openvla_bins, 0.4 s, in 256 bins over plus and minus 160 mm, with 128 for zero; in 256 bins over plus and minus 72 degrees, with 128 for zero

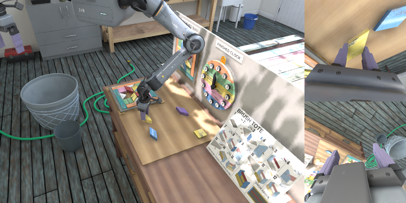R -549 -211 888, 0 78 63, -91 -26 31, 94. L -46 88 1414, 0 78 63, -36 59 -73, 39. Base. Camera 1034, 1 -78 -63

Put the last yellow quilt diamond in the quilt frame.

128 128 128 128 128 128 255 95 69 163 128 109 113 76 128 128 128
